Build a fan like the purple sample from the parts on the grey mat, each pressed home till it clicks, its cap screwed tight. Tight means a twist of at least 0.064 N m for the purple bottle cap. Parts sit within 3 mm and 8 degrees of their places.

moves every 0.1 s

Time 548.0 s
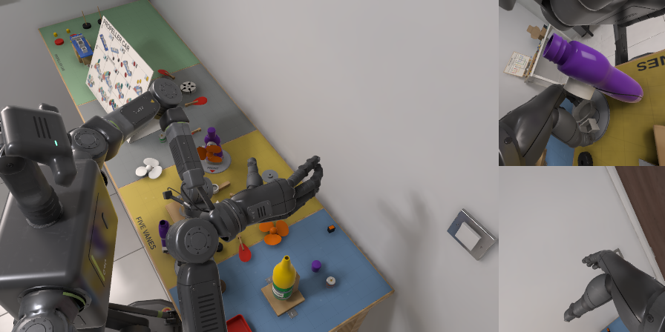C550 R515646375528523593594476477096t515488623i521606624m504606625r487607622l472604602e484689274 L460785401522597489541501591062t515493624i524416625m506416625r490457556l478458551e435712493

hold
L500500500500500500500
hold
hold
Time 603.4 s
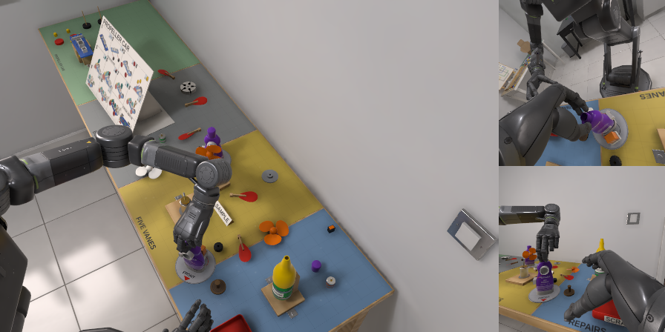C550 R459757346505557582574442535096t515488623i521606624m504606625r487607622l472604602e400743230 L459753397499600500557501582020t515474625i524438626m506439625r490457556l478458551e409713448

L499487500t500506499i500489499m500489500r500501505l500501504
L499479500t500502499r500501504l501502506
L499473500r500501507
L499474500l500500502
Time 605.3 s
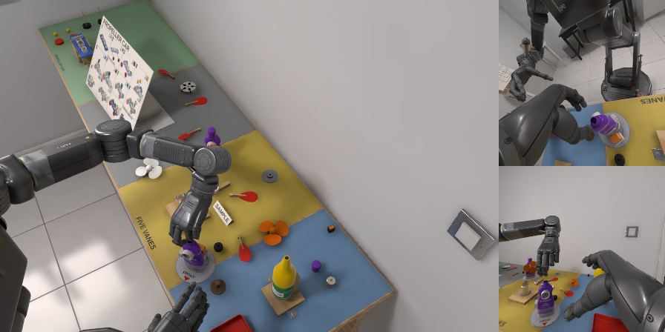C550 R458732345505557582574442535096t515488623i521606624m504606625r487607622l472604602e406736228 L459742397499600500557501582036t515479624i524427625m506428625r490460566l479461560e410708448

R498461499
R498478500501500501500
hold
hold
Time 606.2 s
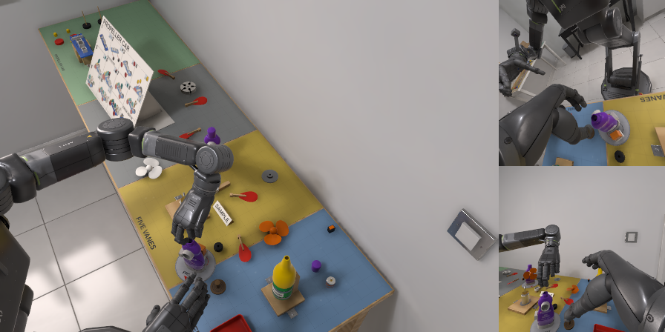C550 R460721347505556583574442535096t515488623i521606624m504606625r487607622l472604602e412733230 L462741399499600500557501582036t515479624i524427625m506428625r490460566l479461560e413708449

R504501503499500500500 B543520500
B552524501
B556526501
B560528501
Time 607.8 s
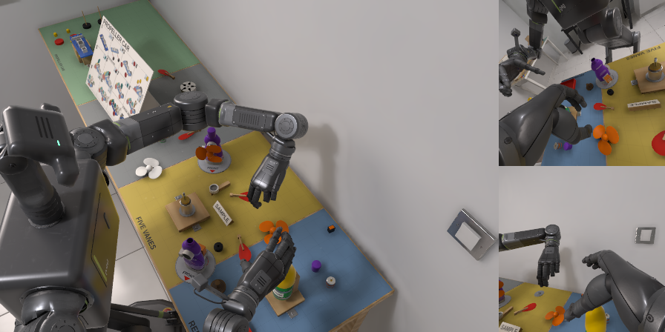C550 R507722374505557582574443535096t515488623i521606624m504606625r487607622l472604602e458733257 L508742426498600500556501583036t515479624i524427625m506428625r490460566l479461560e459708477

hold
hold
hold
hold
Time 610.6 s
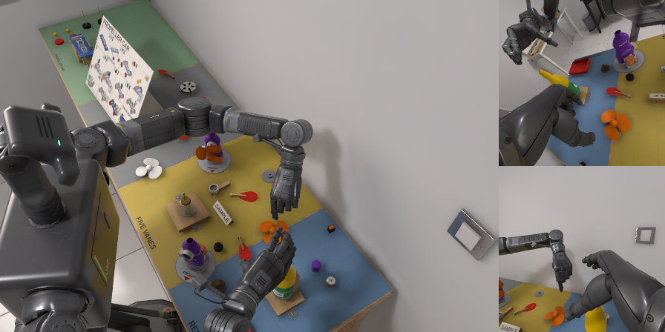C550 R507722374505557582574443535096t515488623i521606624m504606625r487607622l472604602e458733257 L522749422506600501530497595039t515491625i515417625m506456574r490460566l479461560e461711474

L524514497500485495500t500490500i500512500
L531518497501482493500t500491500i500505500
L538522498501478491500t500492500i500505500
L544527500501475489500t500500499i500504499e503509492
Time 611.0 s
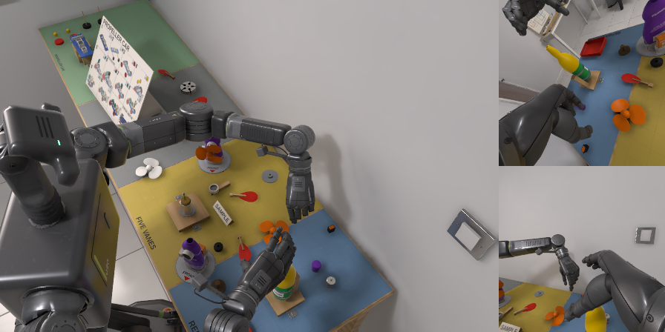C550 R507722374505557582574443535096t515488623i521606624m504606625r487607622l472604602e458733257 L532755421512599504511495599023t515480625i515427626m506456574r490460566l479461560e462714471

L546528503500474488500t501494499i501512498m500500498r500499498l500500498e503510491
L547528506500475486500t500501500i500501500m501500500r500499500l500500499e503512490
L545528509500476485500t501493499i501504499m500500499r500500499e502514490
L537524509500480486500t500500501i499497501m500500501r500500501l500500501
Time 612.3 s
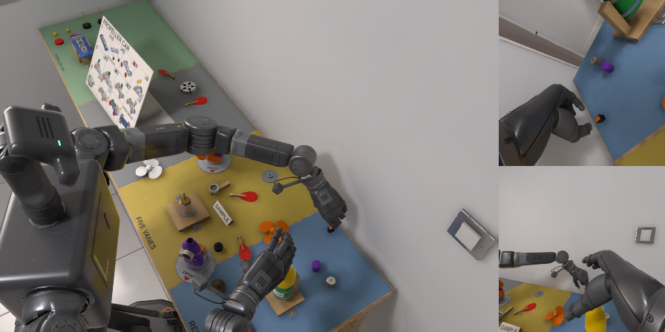C550 R507722374505557582574443535096t515488623i521606624m504606625r487607622l472604602e458733257 L561772426534593515461500592016t515475624i515431625m506457575r490460566l478461560e464721465

L501511501500498500500
L503519501500498500500
L504523501501498499500
L504523501
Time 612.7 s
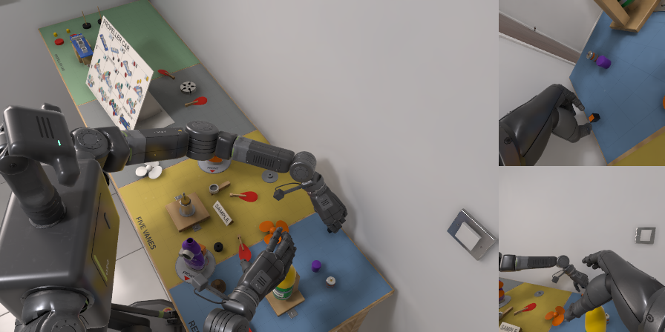C550 R507722374505557582574443535096t515488623i521606624m504606625r487607622l472604602e458733257 L562779426534593516458500591016t515475624i515431625m506457575r490460566l478461560e464724462

L503520501
L502514501500499500500
L501509500
L500504501
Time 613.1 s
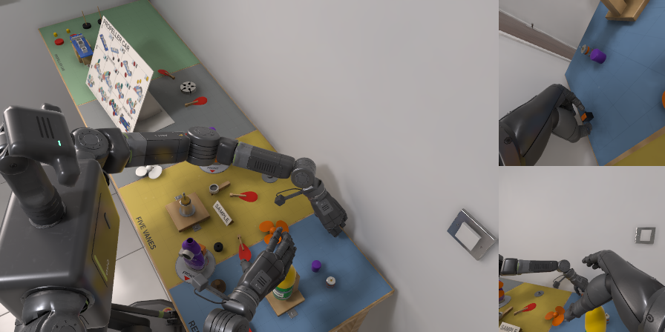C550 R507722374505557582574443535096t515488623i521606624m504606625r487607622l472604602e458733257 L563785426534593517457499590016t515475624i515431625m506457575r490460566l478461560e465726459

hold
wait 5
Lt500495500i500505500
hold
Lt500495500i500505500
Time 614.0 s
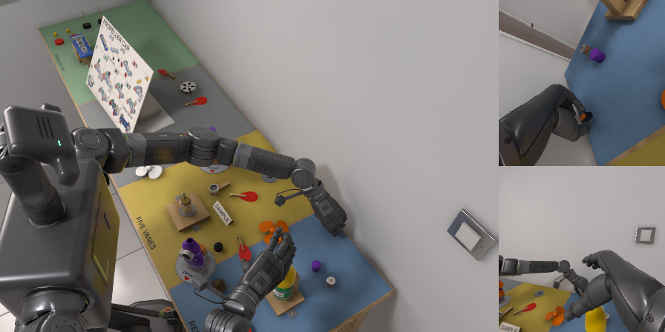C550 R507722374505557582574443535096t515488623i521606624m504606625r487607622l472604602e458733257 L563785427534593517457500590011t515472624i515435626m506457575r490460566l478461560e465727459

Lt500496500i501505500
Lt500496500i501505500
Lt499496500i500505500
Lt500496500i500505500
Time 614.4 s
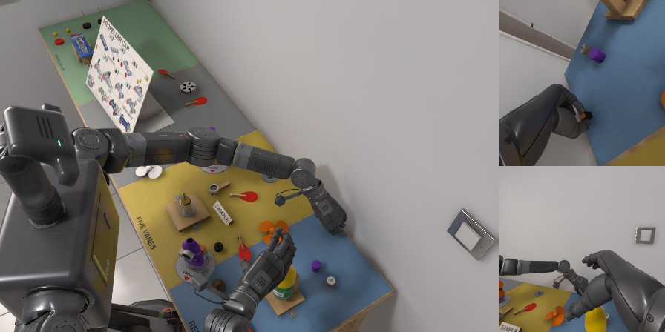C550 R507722374505557582574443535096t515488623i521606624m504606625r487607622l472604602e458733257 L563785427534593517457500590004t515467624i516440626m506457575r490460566l478461560e465727459

Lt500499500i500501500
Lt501495498i501506498m500500499r500500499l501500499
Lt501489496i502512495m500500497r500500497l501500497
Lt502484495i503515494
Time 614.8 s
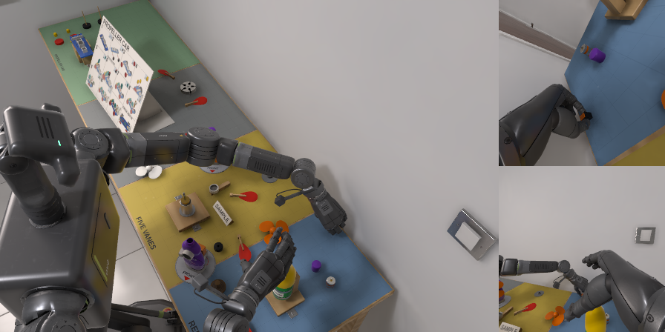C550 R507722374505557582574443535096t515488623i521606624m504606625r487607622l472604602e458733257 L563785427534593517457500590002t515466624i516443625m506457573r490460565l479461559e465727459

Li502514495m500500497r500500497l501500497
L499496500m500500497r500500497l500500497
L499493500m500500497
L499482500m500500497r500500497l500500498
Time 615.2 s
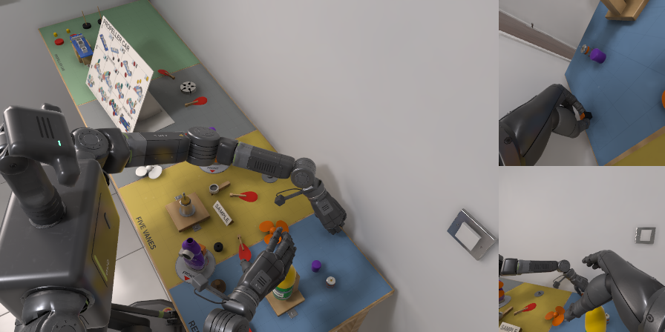C550 R507722374505557582574443535096t515488623i521606624m504606625r487607622l472604602e458733257 L563785427534593517457500590001t515465624i516442625m506456570r491460562l479461555e465726459

L498469499m500500497l500499498
L495456497m500500497r499500497l500499498
L488450494e496479521
L483449491t501486495m500500497r500499498l500499498e494478522
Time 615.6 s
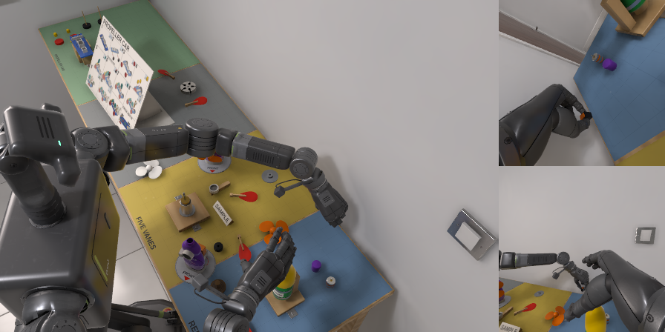C550 R507722374505557582574443535096t515488623i521606624m504606625r487607622l472604602e458733257 L562770425534592517457500590001t515465624i516442625m507456566r490460558l479460553e464721465

L480450490
L480450488
L480450488i503515494m500499498r500499499l500499499
L482454489
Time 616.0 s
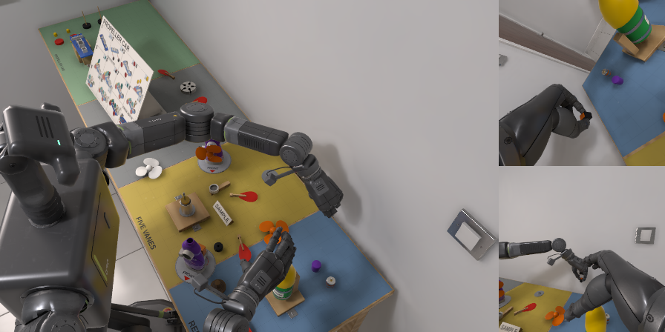C550 R507722374505557582574443535096t515488623i521606624m504606625r487607622l472604602e458733257 L554752421534592517457500590001t515465624i516442625m507456564r490459557l478459551e462713472

L485463492
L490476494t502486495r499498499
L495488497
hold
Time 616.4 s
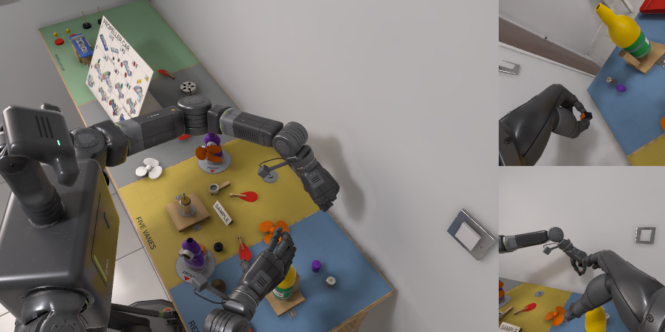C550 R507722374505557582574443535096t515488623i521606624m504606625r487607622l472604602e458733257 L550741419534592517457500590001t515465624i517443625m507455563r490457556l478458550e462710474

hold
hold
hold
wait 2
B499501504
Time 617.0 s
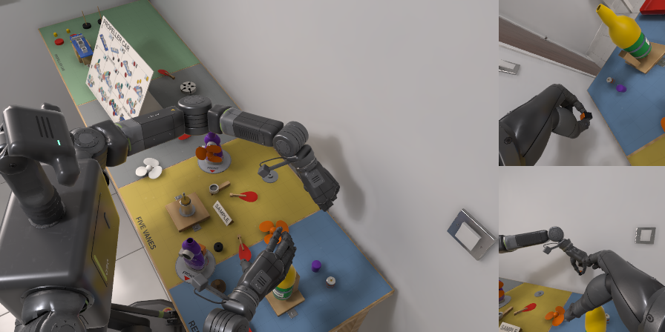C550 R507722374505557582574443535096t515488623i521606624m504606625r487607622l472604602e458733257 L550741419534593517457500590001t515465624i517443625m507455563r490457556l478458550e462710474

B494505515
B488510531
B481515547
B476519560
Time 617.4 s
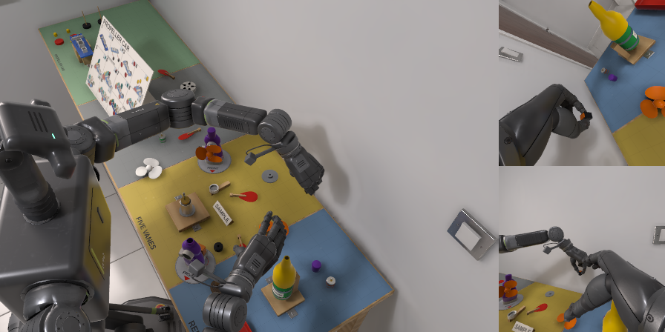C550 R500722388497557582570443542096t515488623i521606624m504606625r487607622l472604602e462733265 L539741437532593520448499586001t515465624i517443625m507455563r490457556l478458550e448710481

Lt503485495i501514495 B472522569
B471524574
B471523573
B473521568
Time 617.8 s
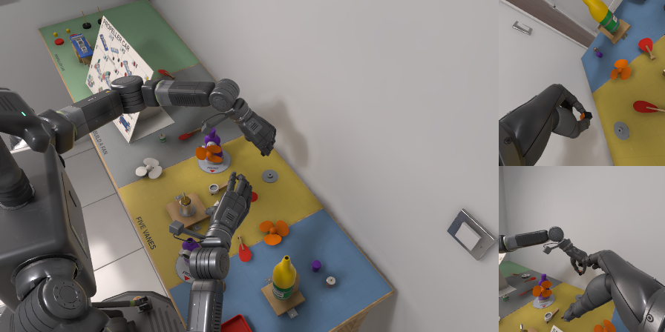C550 R479722416480557580560443556096t515488623i521606624m504606625r487607622l472604602e468733286 L507741472528593526432500573001t516465624i516443625m507455562r490457556l478458550e411710496

B476518560
B480515550
B486511535
B493506518
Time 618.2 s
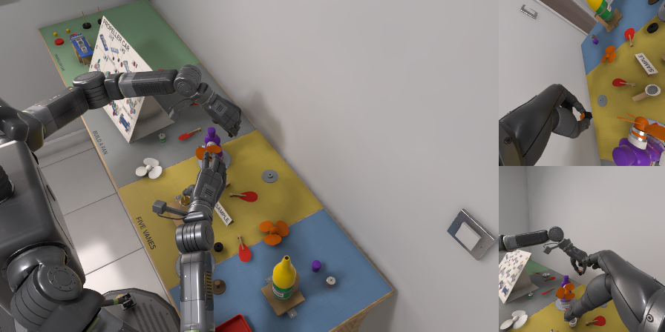C550 R464721430470557576552442563096t515488623i521606624m504606625r487607622l472604602e470733302 L485741489524593529423500564001t516465624i516443625m507455562r490457556l478458550e383710501

hold
hold
hold
hold
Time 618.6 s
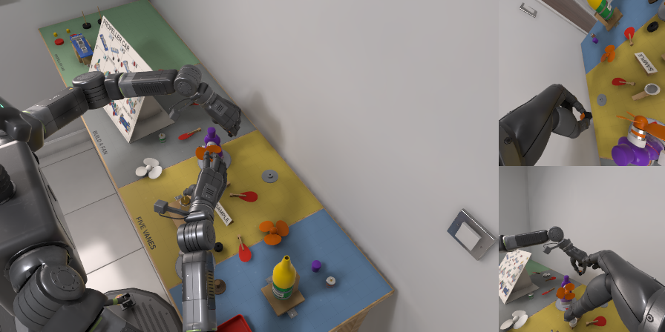C550 R465722430470557577552443563096t515488623i521606624m504606625r487607622l472604602e470733303 L486742489524593529423499564001t516465624i516443625m507455562r490457556l478458550e382710501

hold
hold
hold
hold
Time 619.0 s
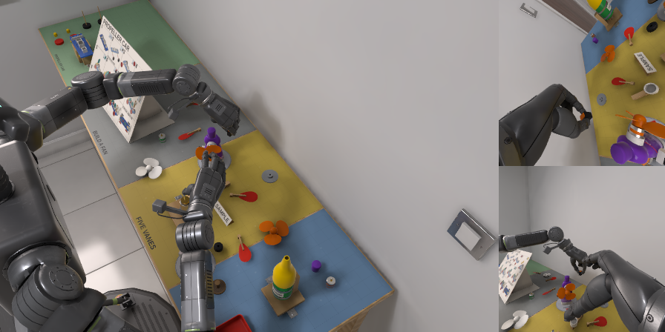C550 R465722430470557577552443563096t515488623i521606624m504606625r487607622l472604602e470733303 L485741489524593529423500564001t516465624i516443625m507455562r490457556l478458550e382710501

hold
hold
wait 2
Rr500497501
Ri501500500m501500500r500476499l501488505
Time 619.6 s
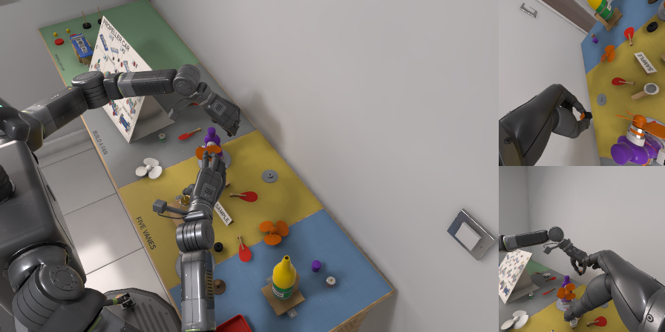C550 R465722430470557577552443563096t515488623i521606624m504606625r487606622l472604602e470733303 L485741489524593529423500564001t516465624i516443625m507455562r490457556l478458550e382710501

Ri502500500m502500500r501442481l504457504
Ri502500500r502441455l507438480
Rr502464451l505452456
Rr501490469l502480458
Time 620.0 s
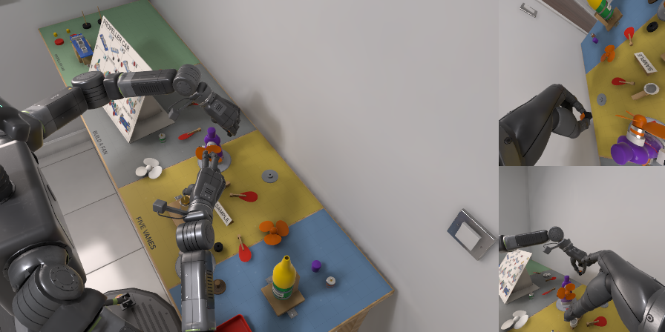C550 R465722430470557577552443563096t515488623i523606624m506606625r489540581l478540584e470733303 L485741489524593529423500564001t516465624i516443625m507455562r490457556l478458550e382710501

Rl501498479
Rl500501493
R498498500501499502500t500501500m500499500r501500498l500501497 L498498498501501499500
R495493501502498507500r501500498l500501497 L495498493504505498500
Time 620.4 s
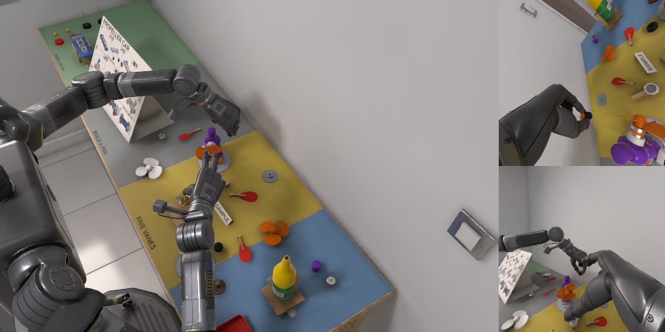C550 R465722430469556577552443563096t515488623i523606624m506606625r490539570l478539561e470733303 L485741489524592530423500564001t516465624i516443625m507455562r490457556l478458550e381710501

R492487501504496513500i500498501r500501496 L491497485509510496500t501486495
R487480503506494521500t500502501m500498500l501500499 L487497476514516493500
R486475503508492527500t500503501i500497501m500497500 L483498470517521490500
R487471503509492530500 L481500468518523490500
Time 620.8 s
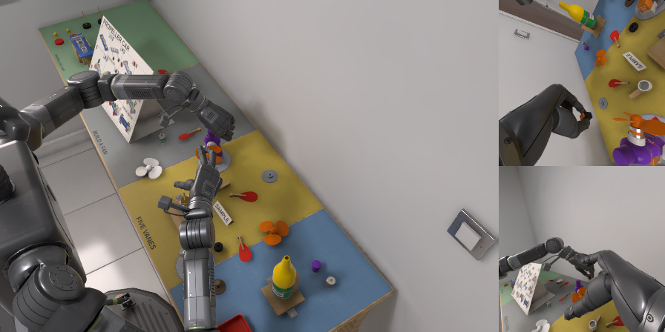C550 R460715431452541577561452563096t515490624i523603625m506604625r490540566l479539559e471732304 L482740482538584538436494577001t515465624i516443625m507455562r490457556l478458550e377711503

R491469502509492531500t500503501i501497500m500497500 L480502467519523490500
R495469502509493532500t500507501i500498500 L481503467519523489500
R499469501509494532500t500501500i500501500m500499500 L481505468519523489500
R503469501509495532500t500504501i500497501m500497500 L481506468518523489500
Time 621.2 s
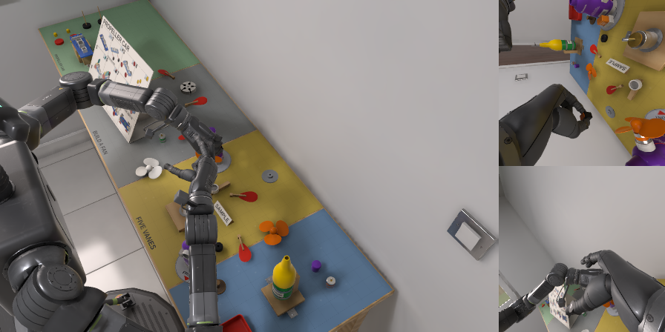C550 R457702432434508575570472565090t515496625i523601625m506601625r490540566l479539559e472732307 L475741470561567542460481590001t515465624i516443625m507455562r490457556l478458550e370713505

R507469500508495531500t500516502i500489501m500490500r500501498l500500498 L480506468518523490500
R511471500508496531500t500501500i500498500m500497500r500501500l500500501 L480507469518523490500
R515472500507497532500t500498499i500500499m501499500r500500501l500500501 L481508469519523489500
R519475500507497532500t500505500i500498500m500494500r500500499l500500499 L481509470518523489500
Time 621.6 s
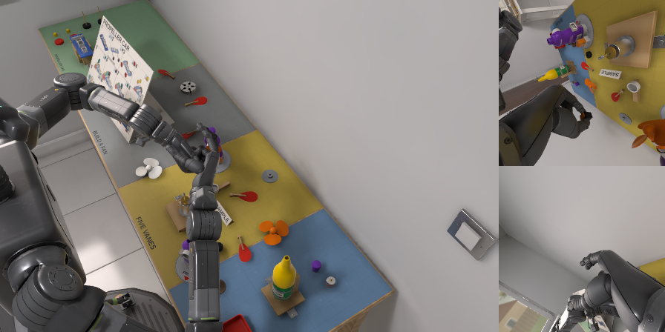C550 R461691432433476571574491567079t515502626i523596626m506596625r490541566l479539559e471736311 L469743459579550536481465592001t515465624i516443625m507455562r490457556l478458550e364715505

R522477500507498532500t500495499i500502499m500499500r500499500l501500500 L482510469518523489500
R526481500506499532500t500498499i500501500m500499500 L482511470518523490500
R529484501506500534500t500510500i500494500m500494499r500500499l500500499 L482512470519524489500
R532487501505500533500t500499499i500497500m500499500r500501500l500500501 L482512471519524489500
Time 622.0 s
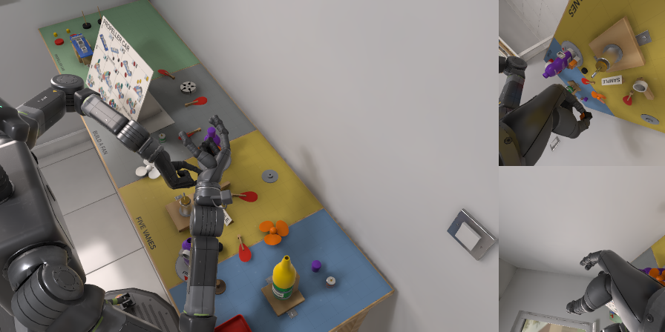C550 R472681432452441565569520569076t515502625i523594626m506592625r490540566l479539559e464748321 L462747445595528516504442581001t515465624i516443625m507455562r490457556l478458550e360716506

R532490501505501533500t500501499i500497499m500499500l500500501 L482513471518523489500
R534494500505502533500t500502500i500499500m500498500l500500501 L483514470518523489500
R535499500504502534500t500498500i500501500m500499500 L484515470518523489500
R536503501504503534500t500504500i500497500m500497500e477513535 L484516470518524489500
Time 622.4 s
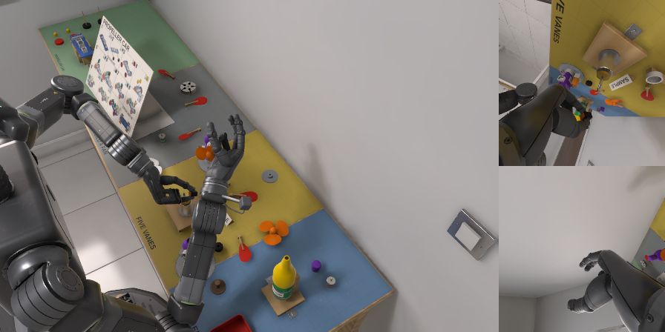C550 R486678432483423561557543570071t515504625i523591626m506589625r490541566l479539560e452759338 L456752433599512491516423562001t515465624i516443625m507455562r490457556l478458550e359718505

R536507501503503533500t501514499i500491500m500493499r500500497l500500498e487505525 L484517471518523489500
R535511500503504533500t500500499i500499499m500501500r500499500l501500500e491502521 L484518471518524489500
R534514499502505533500i500502500r500500501e487502525 L485520471518523490500
R532519500502505533500r500500502l500500501e490501523 L486522471518524490500
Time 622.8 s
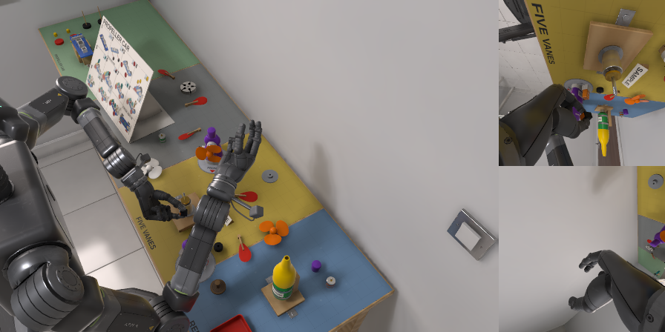C550 R501682432520421558538561570066t515507624i523589625m506588625r490540565l479539559e447760347 L450759422593504463518409537001t515465624i516443625m507455562r490457556l478458550e362719505

R530523500501506533500t500497500m500501500e496499516 L486525471518524489500
R528527499500506533500e503497507 L487530472518524489500
R525529497500507533500e508495502 L488532473517522490500
R522533497499507534500e511494497 L490531477514519492500
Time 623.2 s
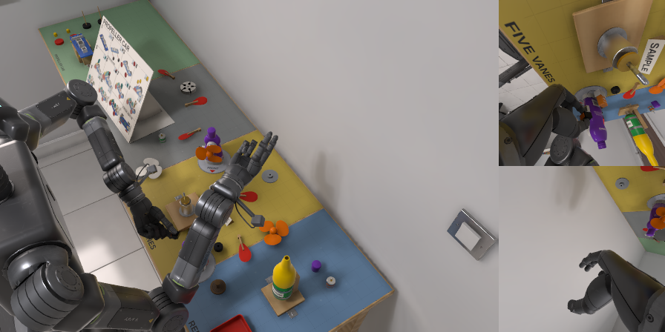C550 R514693432556437554514571569070t515504624i523590626m506589625r490540566l478539560e447760351 L444770410577503437512401510001t515465624i516443625m507455562r490457556l478458550e368721502

R517536496498507533500e514493493 L493524484510513495500
R513537496497507533500e517491490 L496514492505507497500
R508540495496507533500e519490487
R503540494496508532500e522487485
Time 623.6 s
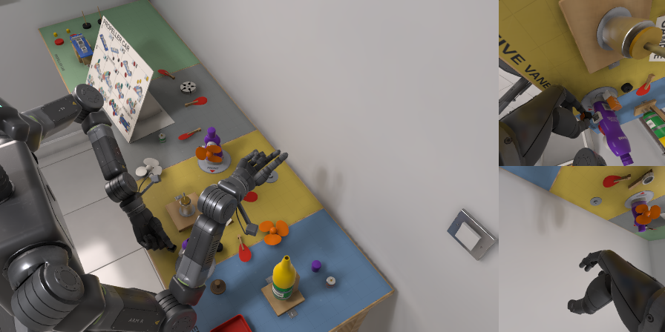C550 R520708431581468549489574566070t515504624i523590626m506589625r490540566l478539560e453756347 L442776406569505428507400500001t515465624i516443625m507455562r490457556l478458550e372723500

R499541492495508533500e520487487
R494541491494508532500e515489494
R489540491492507532500e512490497
R483539490491507532500e508493502
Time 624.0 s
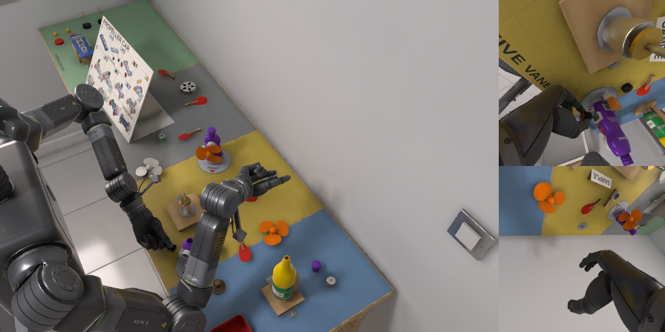C550 R519726428591509540465569563070t515504624i523590626m506589625r490540566l478539560e459753344 L442776406569505428507400500001t515465624i516443625m507455562r490457556l478458550e372723500

R479536489491506531500e509492501
R473534488490506532500e510492499
R469530486489505531500e516486493
R465526485488505531500e519483490
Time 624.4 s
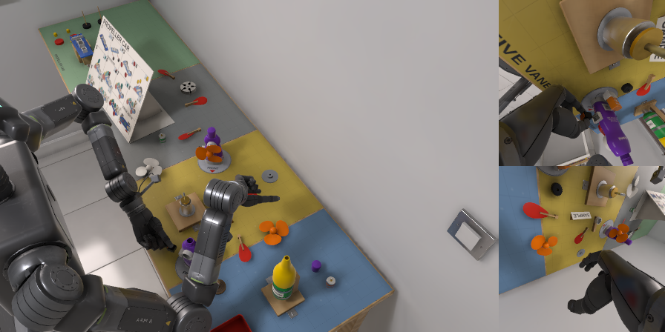C550 R509741423582549530444558559070t515504624i523590626m506589625r490540566l478539560e463749343 L442776406569505428507400500001t515465624i516443625m507455562r490457556l478458550e372723500

R463524483487504531500e520480487
R459519482486503531500e520479488
R457513481486502530500e519478488
R454507480485501531500e519477489
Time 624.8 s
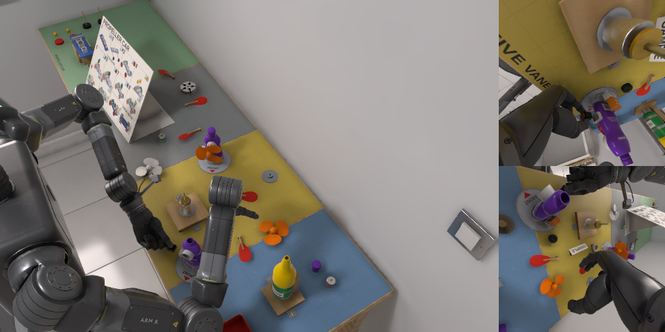C550 R493750416557581515426542553070t515504624i523590626m506589625r490540566l478539560e470742338 L442776406569505428507400500001t515465624i516443625m507455562r490457556l478458550e372723500

R454501479484500530500e518476490
R453495477484499530500e517475491
R459492478485499526500e514478492
R474492486491499517500e509486495
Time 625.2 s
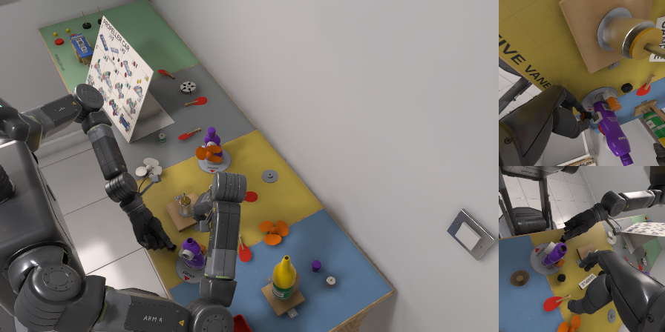C550 R477751409527596499415524547070t515504624i523590626m506589625r490540566l478539560e476733334 L442776406569505428507400500001t515465624i516443625m507455562r490457556l478458550e372723500

R489496494496499508500
hold
hold
hold
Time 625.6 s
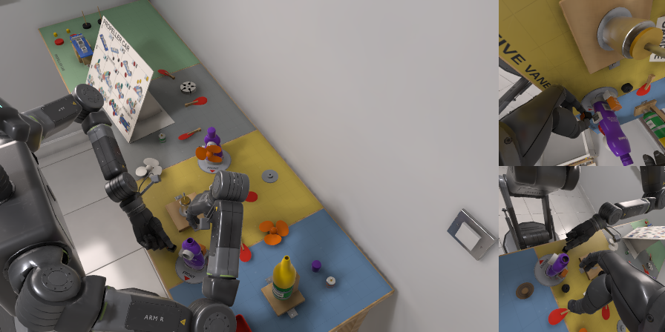C550 R472750406516598493412517545070t515504624i523590626m506589625r490540566l478539560e477731334 L442776406569505428507400500001t515465624i516443625m507455562r490457556l478458550e372723500

R499499500
R498499500
hold
R498499500 Li503515494
hold
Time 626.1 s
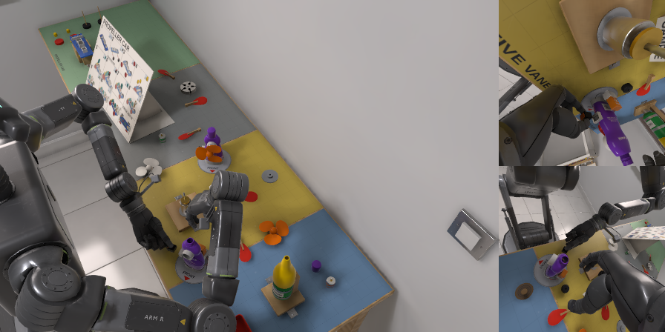C550 R472750406516598494412517545070t515504624i523590626m506589625r490540566l478539560e477731334 L442776406569505428507400500001t515465624i516443625m507455562r490457556l478458550e372723500

hold
hold
R485491490494499510500e506489497
R471483481487498519500e510479494
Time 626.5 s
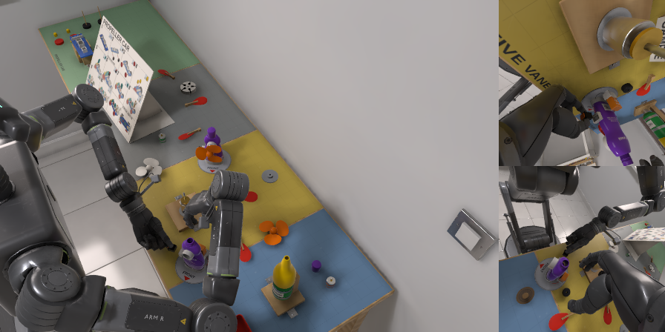C550 R468748404509599490411513543070t515504624i523590626m506589625r490540566l478539560e478731334 L442776406569505428507400500001t515465624i517443625m507455562r490457556l478458550e372723500

R468479478485498522500e512476493
R475482483488498518500e508482495
R486490490e505490496
R494495496497500504500
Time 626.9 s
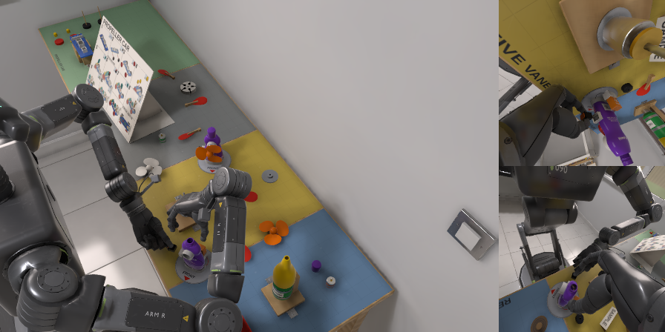C550 R460743398491597477409501541070t515504624i523590626m506589625r490540566l478539560e481723332 L442776406569505428507400500001t515465624i517443625m507455562r490457556l478458550e372723500

hold
R499499499
R499499499
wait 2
R499508500e500499496
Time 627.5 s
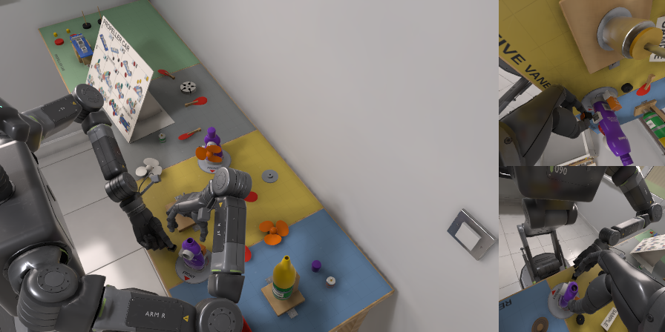C550 R459743398490597476409501541070t515504624i523590626m506589625r490540566l478539560e481723332 L442776406569505428507400500001t515465624i517443625m507455562r490457556l478458550e372723500

R499517500e501498493
R500530499500500501500e498504491
R500537499
R500539499 Lt503486495
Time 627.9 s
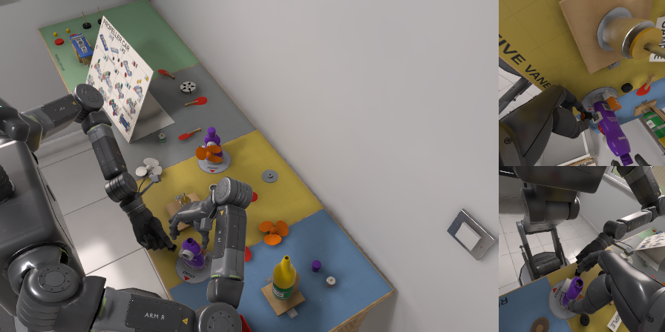C550 R459755398489596476409500541070t515504624i523590626m506589625r490540566l478539560e481724329 L442776406569505428507400500001t515465624i517443625m507455562r490457556l478458550e372723500

R500533500
R500524499
R499515500
R499508499
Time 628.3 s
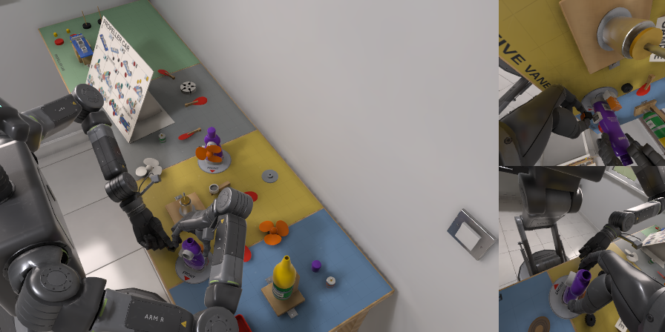C550 R459764398489596476409500541070t515504624i523590626m506589625r490540566l478539560e479728328 L442776406569505428507400500001t516466624i517443625m507455562r490457556l478458550e372723500

hold
hold
Rt500504500i500498500m500497500
Rt500506500i500496500m500495500
Ri500496500m500495500
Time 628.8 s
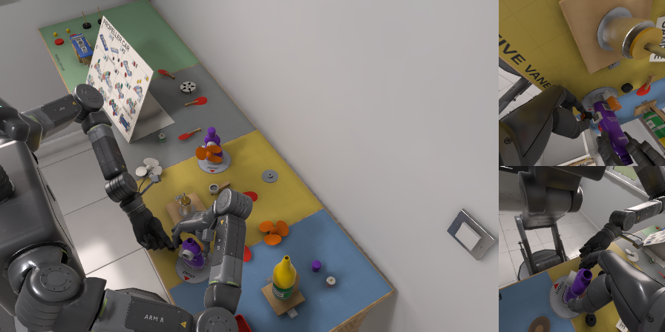C550 R459764398489596476409500541065t515507624i523588626m506587625r490540566l478539560e478729328 L442776406569505428507400500001t516466624i517443625m507455562r490457556l478458550e372723500

Rt500505500i500496500m500495500
R500499500t500505500i500496500m500495500
Ri500496500m500495500
Rt500504500i500496500m500495500
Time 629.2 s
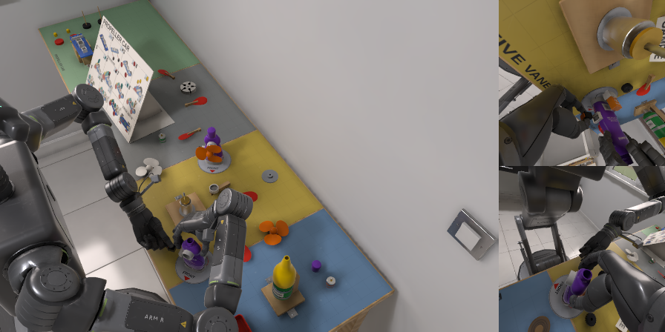C550 R460764398489596476409500541055t515512624i523583626m506581625r490540566l478539560e479729328 L442776406569505428507400500001t516466624i517443625m507455562r490457556l478458550e372723500

Rt500504500i500495500m500495500
Rt500504500i500495500m500495500
Rt500499500i500495500m501500500
Rt500501500i500499500m500499500
